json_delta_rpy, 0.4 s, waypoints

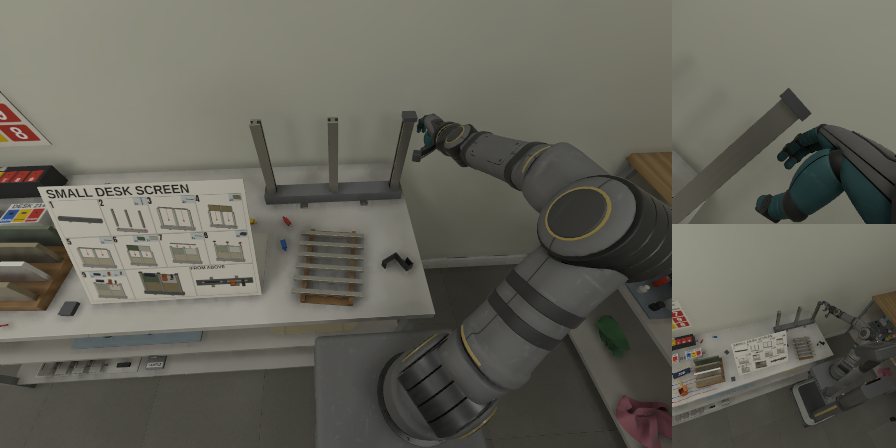R 625 -113 218, 45 0 -89, 89 0 45, 43, tips 13 12 104, 18 67 106, 4 67 105. Base. Camera 13 154 694, 59 -4 -81, -6 -100 0

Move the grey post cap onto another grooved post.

{"arm": {"position": {"x": 7.0, "y": 11.2, "z": 66.6}, "rotation": {"roll": 0.3, "pitch": 25.4, "yaw": -0.1}, "thumb": {"thumb_x": 0.1, "thumb_y": -0.2, "thumb_z": 0.0}}, "base": {"forward": 0.1, "left": -0.1, "turn_left": 0.0}}
